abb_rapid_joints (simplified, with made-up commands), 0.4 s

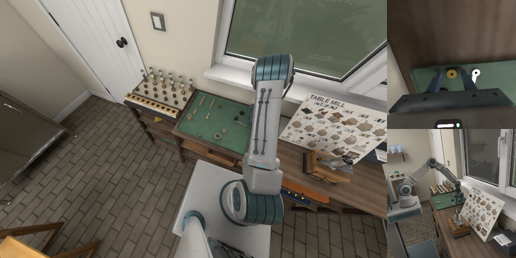R joints -16 54 -26 96 35 39 65, 602 -20 27, 0 0 -100, -100 6 0, 46. Torso joints 540. Base. Camera -14 174 754, 47 18 -87, 35 -94 0
MoveAbsJ [-16.1,54.2,-26.1,95.6,35.2,38.8,64.6], v10, fine, tool0;
g_MoveTo 46.4;
Set_torso [539.6];
Set_base [0.0,0.0,0.0];

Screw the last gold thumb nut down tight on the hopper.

MoveAbsJ [-16.2,54.1,-26.1,95.7,35.2,38.8,64.6], v10, fine, tool0;
g_MoveTo 14.8;
Set_base [0.0,-0.1,0.0];
